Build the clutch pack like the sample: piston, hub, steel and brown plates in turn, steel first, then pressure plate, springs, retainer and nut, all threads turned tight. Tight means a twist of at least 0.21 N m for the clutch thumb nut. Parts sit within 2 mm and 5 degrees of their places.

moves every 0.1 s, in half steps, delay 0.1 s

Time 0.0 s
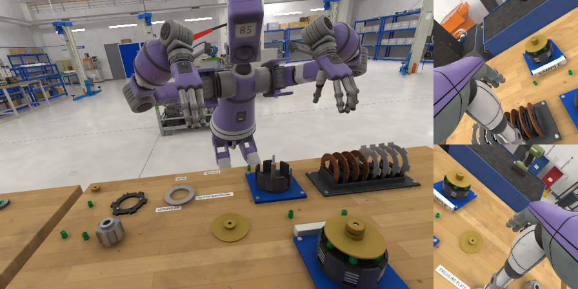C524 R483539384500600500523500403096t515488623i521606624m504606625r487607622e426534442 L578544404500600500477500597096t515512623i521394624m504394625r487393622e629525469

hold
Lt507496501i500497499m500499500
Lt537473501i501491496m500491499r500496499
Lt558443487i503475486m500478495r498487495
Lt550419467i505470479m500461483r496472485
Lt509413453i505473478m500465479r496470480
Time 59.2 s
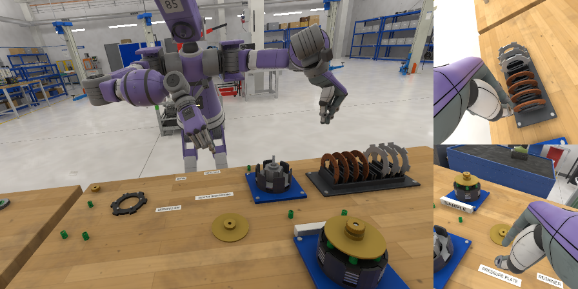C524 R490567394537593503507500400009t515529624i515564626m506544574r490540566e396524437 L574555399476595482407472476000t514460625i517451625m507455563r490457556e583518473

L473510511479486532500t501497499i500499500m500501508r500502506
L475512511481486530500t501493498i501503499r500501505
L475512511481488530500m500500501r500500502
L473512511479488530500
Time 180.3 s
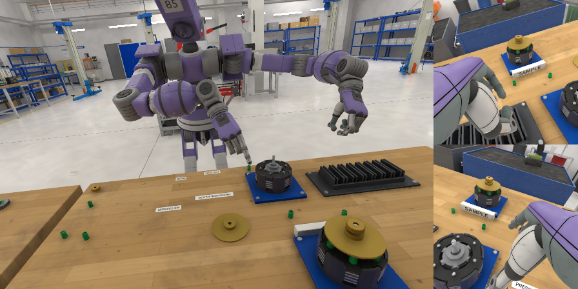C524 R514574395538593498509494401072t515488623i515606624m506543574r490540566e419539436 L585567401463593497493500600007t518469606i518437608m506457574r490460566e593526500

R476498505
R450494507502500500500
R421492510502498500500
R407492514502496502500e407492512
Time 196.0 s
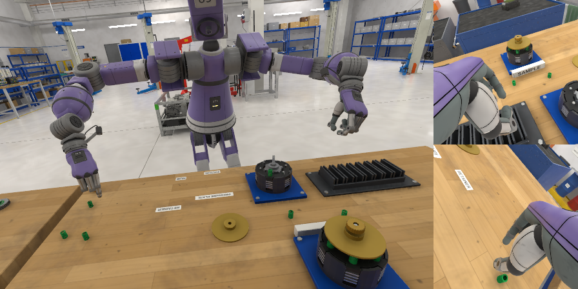C524 R392595388500600499558500418016t515525625i515568626m506544574r490540566e370515473 L585567401462593497493500600007t518469606i518437608m506457574r490460566e614532500

R464506500
hold
hold
hold
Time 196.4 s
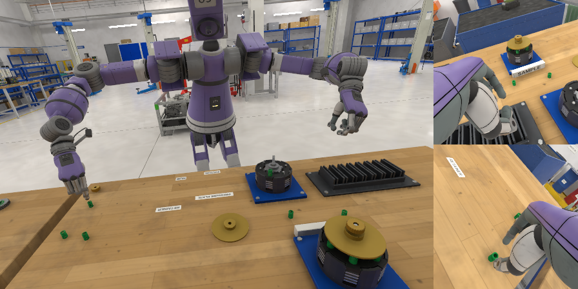C524 R386596388500600500556499417016t515525625i515568626m506544574r490540566e370515473 L585567401462593497493500600007t518469606i518437608m506457574r490460566e614532500

R502510498
R500520498
R500530498502500502500
R500530500
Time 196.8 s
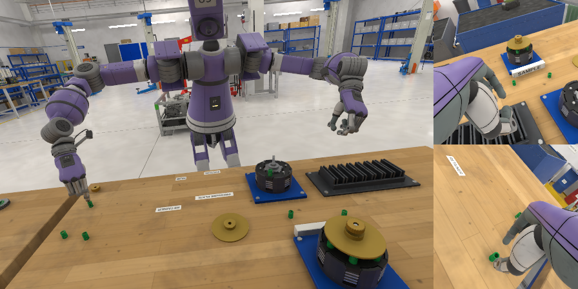C524 R386598388500600500556500417016t515525625i515568626m506544574r490540566e370516471 L585567401462593497493500600007t518469606i518437608m506457574r490460566e614532500

R500530500
R500526500
R500516500
hold
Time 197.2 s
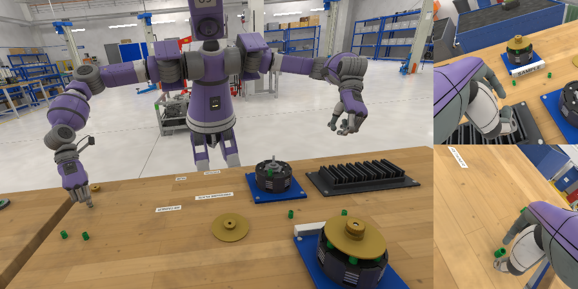C524 R386604387500600500556501417016t515525625i515568626m506544574r490540566e371518469 L585567401462593497493500600007t518469606i518437608m506457574r490460566e614532500

hold
Rt500504500i500497500
Rt500506500i500495500
Rt500506500i500494500
Rt499505500i500494500
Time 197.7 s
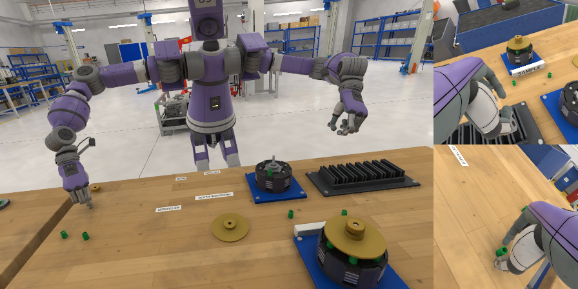C524 R386604388500600500556501417010t516529625i515565626m506544574r490540566e371518469 L585567401462593497493500600007t518469606i518437608m506457574r490460566e614532500

Rt499505500i500494500
Rt500505500i501494500
Rt500505500i501494500
Rt501504498i501495498
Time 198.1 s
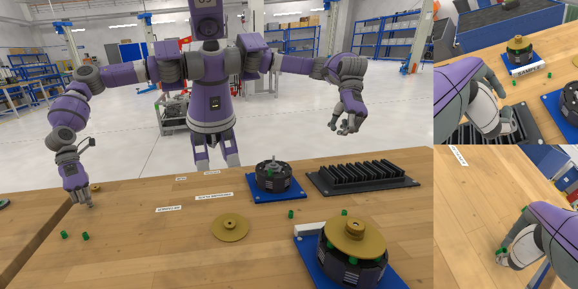C524 R386604388500600500556501417003t515534625i516559626m506544574r490540566e371518469 L585567401462593497493500600007t518469606i518437608m506457574r490460566e614532500

Rt501508497i501492497m500500497r500501498
Rt501510496i501491496r500500497
Rt501510497i501491497m500500497r500500497
Rm500500497r500500497
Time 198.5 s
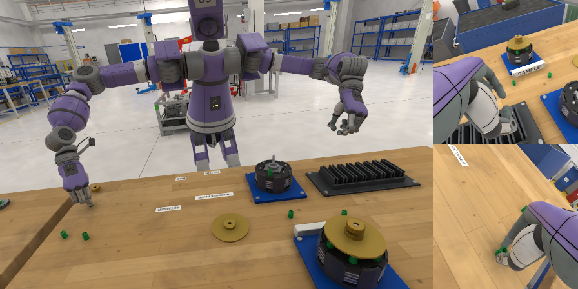C524 R386604388500600500556501417001t515535624i516558626m506544572r490540563e371518469 L585567401462593497493500600007t518469606i518437608m506457574r490460566e614532500

Rm500500497r500500497
hold
Rm500500497r500501497
R502496500
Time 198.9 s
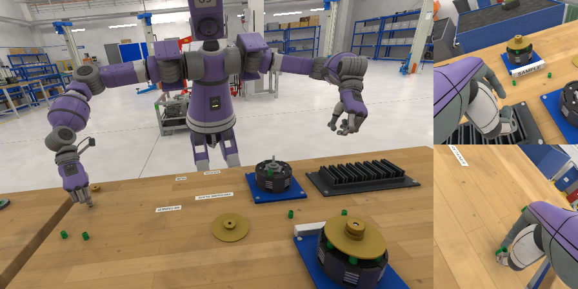C524 R386604388500600500556501417001t515535624i516558626m506544569r490540560e371518469 L585567401462593497493500600007t518469606i518437608m506457574r490460566e614532500

R506476501
R516456500500502498500m500500497r500501498
R547448503498506498500
R581452505500508500500
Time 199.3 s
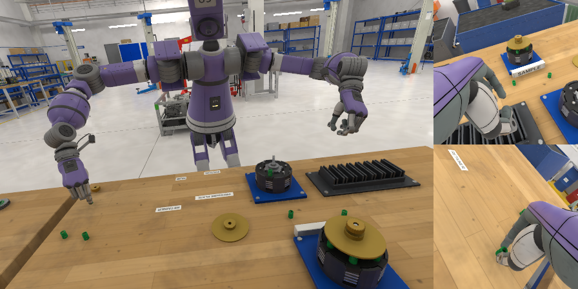C524 R388598388500600500555500416001t515535624i516558626m506544566r490542557e370515472 L585567401462593497493500600007t518469606i518437608m506457574r490460566e614532500

R602466509500510500500m500501498r500501499
R611476508500512500500
R611484508500514498500
R615486508500514498500
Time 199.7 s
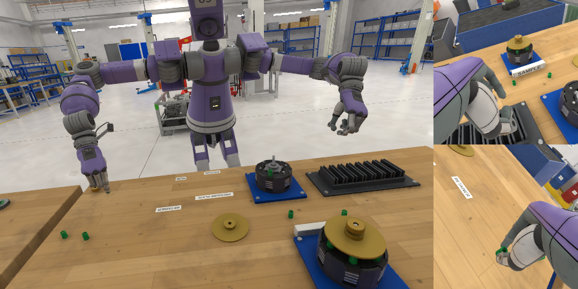C524 R409592389500600500549500413002t515535624i516558626m506545563r490543556e370514472 L585567401462593497493500600007t518469606i518437608m506457574r490460566e614532500

R616488510500512498500
R613486508500512500500
R613486508500512500500
R611486508500514500500
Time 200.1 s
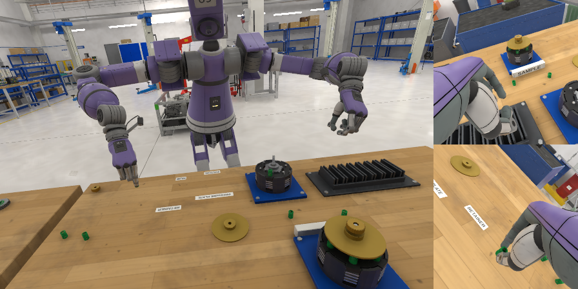C524 R432589391500600500541500409002t515535624i516558626m506545563r490543556e373520463 L585567401462593497493500600007t518469606i518437608m506457574r490460566e614532500

R616486510500514498500e541538427
R613486508500512498500
R611486508500512500500
R614488510500512500500
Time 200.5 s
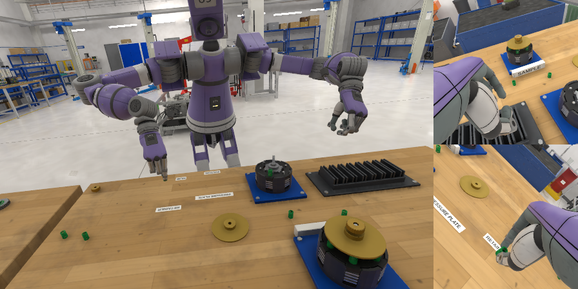C524 R456586392501600500533499406002t515535624i516558626m506545563r490543556e382528448 L585567401462593497493500600007t518469606i518437608m506457574r490460566e614532500

R618486510500512500500
R616486510500512500500
R614488510500512500500e607530424
R612488510500512500500
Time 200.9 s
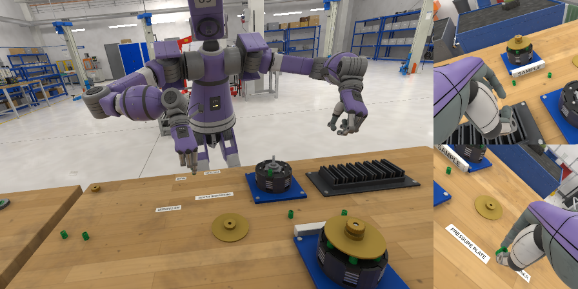C524 R480583394501600500524500403002t515535624i516558626m506545563r490543556e401537431 L585567401463593497493500600007t518469606i518437608m506457574r490460566e614532500

R612486510500512500500
R616486510500512500500
R613486508500512500500e627508460
R614488510500512500500e630502470
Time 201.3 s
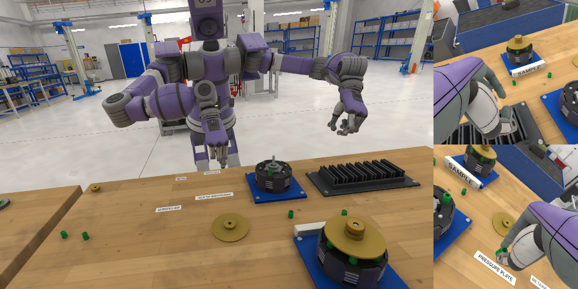C524 R503580395500600500516500401002t515535624i516558626m506545563r490543556e426540420 L585567401463593497493500600007t518469606i518437608m506457574r490460566e614532500

R604492511500510500500e617502484
R594500510500510500500e604504495
R567514505
R540522502498504500500
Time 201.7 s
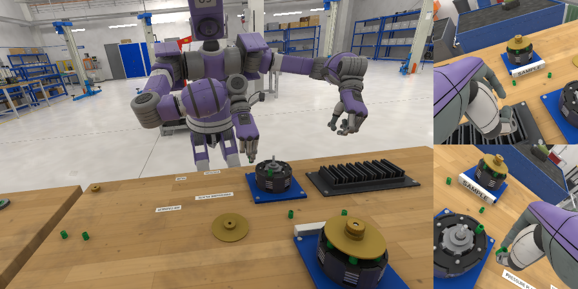C524 R523580397500600500508500400002t515535624i516558626m506545563r490543556e447541418 L585567401462593497493500600007t518469606i518437608m506457574r490460566e614531500

R518520502
hold
hold
hold
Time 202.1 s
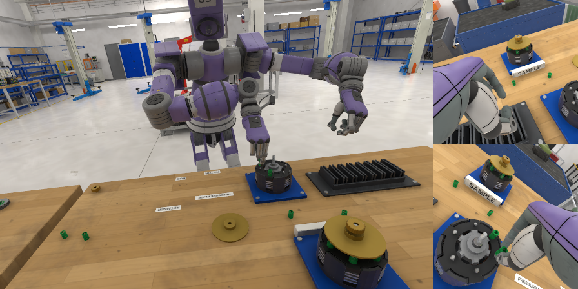C524 R527583397500600499507499400002t515535624i516558626m506545563r490543556e450542418 L585567401462593497493500600007t518469606i518437608m506457574r490460566e614532500

hold
R500506500498500500500
R500512500496500502500
R500514502496500504500
R500512500
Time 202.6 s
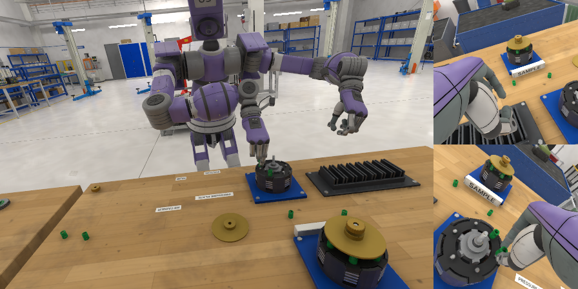C524 R527584397499600498507498400002t515535624i516558626m506545563r490543556e450543418 L585567401462593497493500600007t518469606i518437608m506457574r490460566e614532500

R500514500498500500500
R500516500t502507498i501493498
Rt500502499i500498499
Rt500499500i500501500
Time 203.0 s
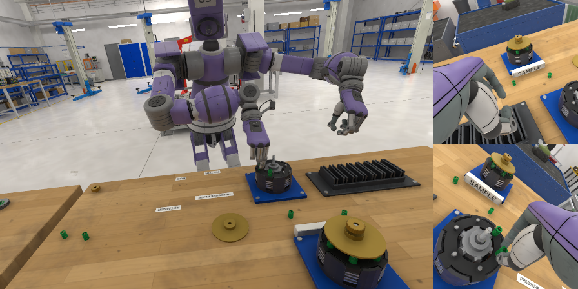C524 R527587397498600497507497400002t515535624i516558626m506545563r490543556e450544419 L585567401462593497493500600007t518469606i518437608m506457574r490460566e614532500

Rt500499500i500501500
Rt500498500i500502500
Rt500498500i500502500
Rt500495500i499506500m500500502r500499501
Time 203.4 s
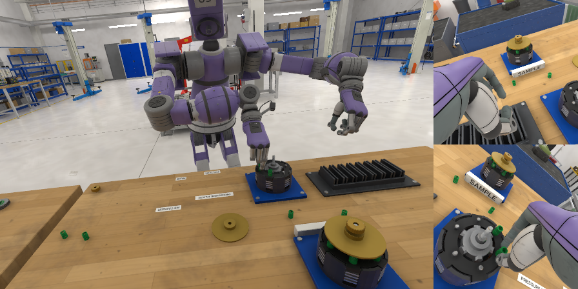C524 R527587397498600497507497400005t515532624i516560626m506545563r490543556e450544419 L585567401462593497493500600007t518469606i518437608m506457574r490460566e614532500

Rt500497500r500499505
Rt500498500m500499504r500497506
Rm500498508r500498507
Rr500499505
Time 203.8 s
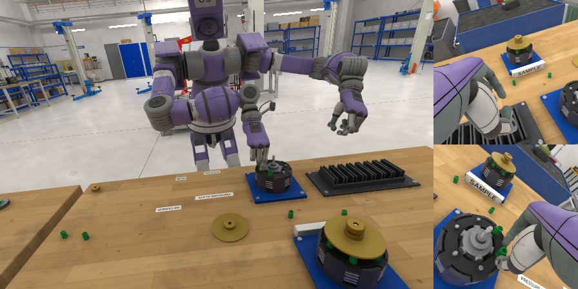C524 R527587397498600497507497400011t515529624i515565626m506545567r490541561e450544419 L585567401462593497493500600007t518469606i518437608m506457574r490460566e614532500

hold
Rm500500502r500500502
Rm500500502
hold
R500498500
R498478500
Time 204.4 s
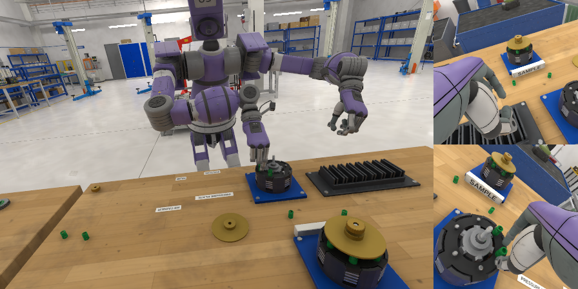C524 R527587397498600497507497400011t515529624i515566626m507543574r490540566e450544419 L585567401462593497493500600007t518469606i518437608m506457574r490460566e614532500

R492458497t500497500i500502500
R463452488500498500500e465472488
R429462479e428474489
R405480472502496500500e401482498
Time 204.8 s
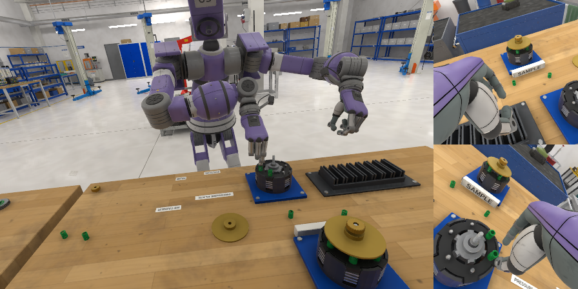C524 R522579395498600497508497400014t515526624i515567626m507543574r490540566e443540417 L585568401462593497493500600007t518469606i518437608m506457574r490460566e614532500

R396498469502494500500e390492510
R394512467502494502500e387494518
R394516467500494502500e388490526
R396514469500494500500
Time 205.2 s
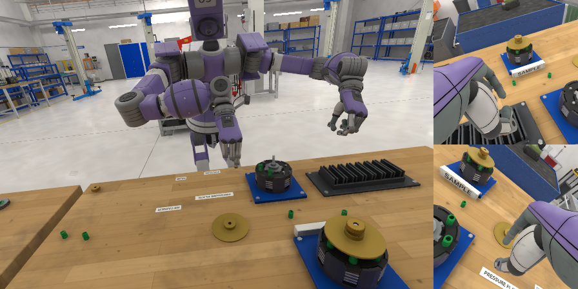C524 R501579389498600497512498401015t514526624i515568626m507543574r490540566e420538421 L585568401462593497493500600007t518469606i518437608m506457574r490460566e614532500

R394516469502494500500
R394516469502494500500
R394514469
R396514469500496500500
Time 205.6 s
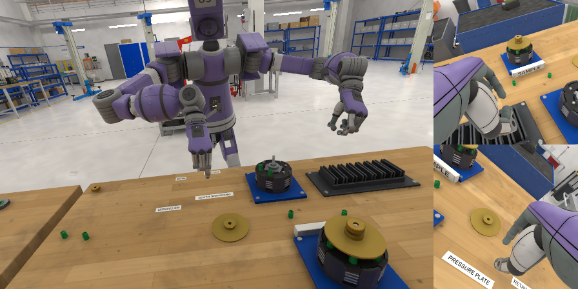C524 R479582383498600498516498401015t514526624i515568626m507543574r490540566e401536431 L585567401462593497493500600007t518469606i518437608m506457574r490460566e614532500

R394514467500494500500e423472554
R396514469500494500500e433468553
R396514469500494500500
R394514467502494500500
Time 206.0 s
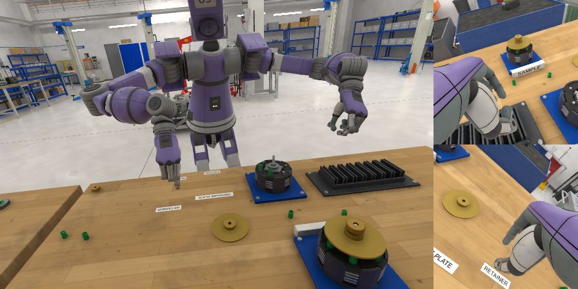C524 R458585377499600498520498402015t514526624i515568626m507543574r490540566e387530442 L585567401462593497493500600007t518469606i518437608m506457574r490460566e614532500

R396516469
R394514469500496498500
R394514467500494498500
R396514469500494500500
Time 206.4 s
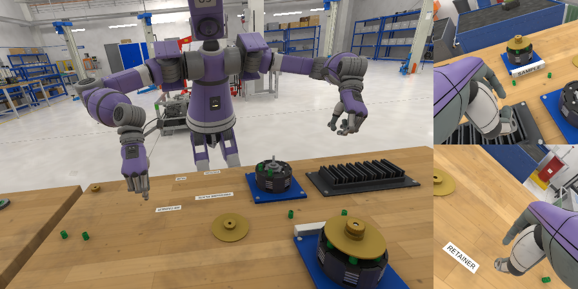C524 R436588371500600499523499403015t514526624i515568626m507543574r490540566e379526451 L585567401462593497493500600007t518469606i518437608m506457574r490460566e614532500

R396516469500494500500
R394516467500494500500
R396514469
R394514469500496502500
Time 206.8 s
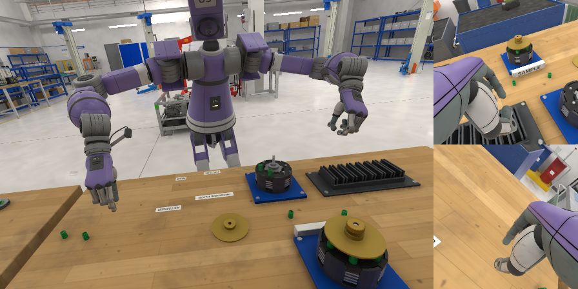C524 R415591365500600499527499404015t514526624i515568626m507543574r490540566e377525455 L585567401462593497493500600007t518469606i518437608m506457574r490460566e614532500

R398514471500494500500
R406514472500494500500
R417512475500494500500
R429510477e514508478
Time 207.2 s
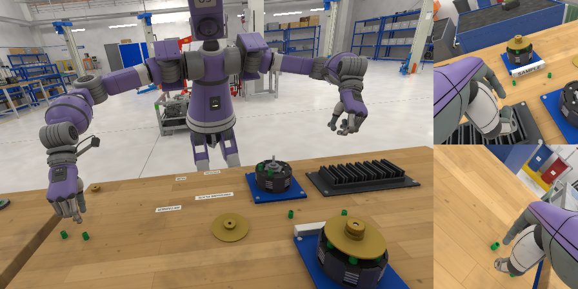C524 R394594360500600500530500405015t514526624i515568626m507543574r490540566e379527453 L585567401462593497493500600007t518469606i518437608m506457574r490460566e614532500

R442508482500496502500
R465504490500498502500
hold
hold
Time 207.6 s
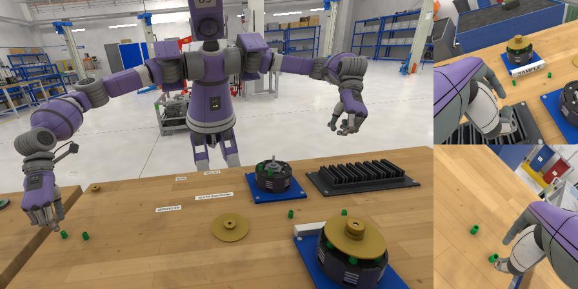C524 R384595357500600500532500405015t514526624i515568626m507543574r490540566e380528450 L585567401462593497493500600007t518469606i518437608m506457574r490460566e614532500

hold
R500510500
R500522498
R500530498
